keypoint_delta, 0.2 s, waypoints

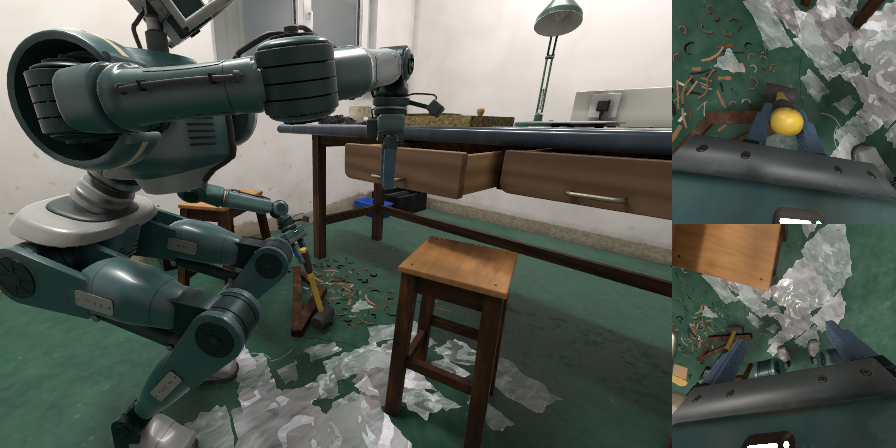R 105 106 646, 0 100 0, -10 0 -100, 110. L -115 490 1097, 47 86 -21, -45 2 -89, 33. Camera 768, 0 31 95, 100 -1 0

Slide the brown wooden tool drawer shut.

R500500500 L503500498518497528488499469
